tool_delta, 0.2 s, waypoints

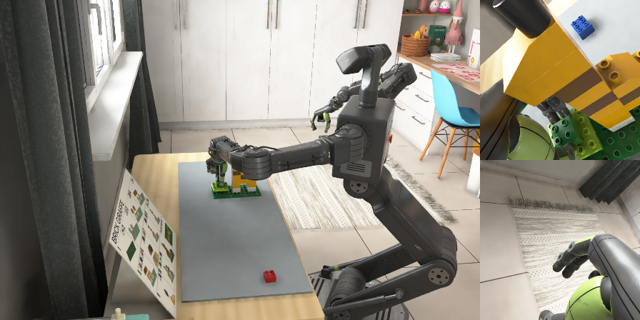R 416 822 2267, -1 100 -2, -80 1 60, 50, tips 15 14 124, 24 79 125, 6 79 126, -10 40 66, -21 39 60. L -66 849 1716, 0 100 0, 17 0 -98, 29, tips 15 -24 124, 24 -68 125, 6 -68 125, -10 -43 56, -22 -42 51. Base. Camera 911, 1 40 92, 100 -1 0

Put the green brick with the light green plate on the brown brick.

R500500500500500500499t500500500i500500500m500500500r500500500l500500500 L498500493500500500501t500501500i500498500m500499500r500500500l501501501 B500500500
